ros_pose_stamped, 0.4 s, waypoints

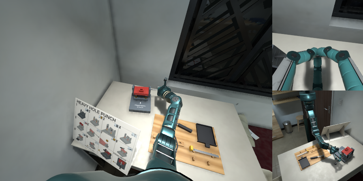R 726 217 124, 74 35 -58, 12 -91 -39, 3, tips 0 -6 152, 6 4 151, -14 8 152. Base. Head 34 46. Camera 97 45 742, 58 39 -71, 56 -83 0
pose: {position: {x: 0.7260, y: 0.2169, z: 0.1242}, orientation: {x: -0.888, y: 0.025, z: -0.410, w: 0.206}}
gripper: {position: 0.0035}
thumb: {thumb_x: 0.0000, thumb_y: -0.0065, thumb_z: 0.1522}
index: {index_x: 0.0064, index_y: 0.0037, index_z: 0.1507}
middle: {middle_x: -0.0141, middle_y: 0.0081, middle_z: 0.1525}
base: {forward: 0.0000, left: 0.0000, turn_left: 0.000}
head: {pan: 0.596, tilt: 0.794}

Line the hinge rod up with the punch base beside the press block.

pose: {position: {x: 0.7061, y: 0.2539, z: 0.1247}, orientation: {x: -0.888, y: 0.024, z: -0.412, w: 0.205}}
gripper: {position: 0.0000}
thumb: {thumb_x: 0.0000, thumb_y: 0.0044, thumb_z: 0.1466}
index: {index_x: -0.0046, index_y: -0.0023, index_z: 0.1441}
middle: {middle_x: 0.0002, middle_y: 0.0002, middle_z: 0.1450}
